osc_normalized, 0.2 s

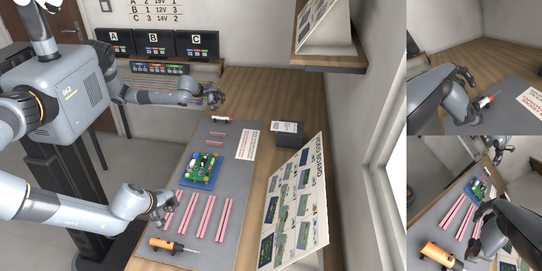R 457 -201 916, 24 -1 -97, 5 100 1, 21, tips 17 20 108, 26 72 109, 6 44 75, -13 40 67. L 477 461 911, 45 -5 -89, -24 -97 -6, 18, tips 17 -23 108, 26 -71 109, 6 -44 75, -13 -40 66. Base. Camera 752 -691 1653, -24 75 -61, 96 26 -6

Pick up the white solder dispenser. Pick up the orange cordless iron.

[-0.001, -0.203, -0.052, -0.002, -0.029, 0.044, 0.56, 0.000, 0.000, 0.000, 0.000, 0.000, 0.000, 0.000, 0.000, 0.000, 0.000, 0.000, 0.000, -0.026, 0.055, -0.052, -0.069, -0.017, 0.255, 0.63, 0.000, 0.000, 0.000, 0.000, 0.000, 0.000, 0.000, 0.000, 0.000, 0.000, 0.000, 0.000, 0.000, 0.000, 0.000]
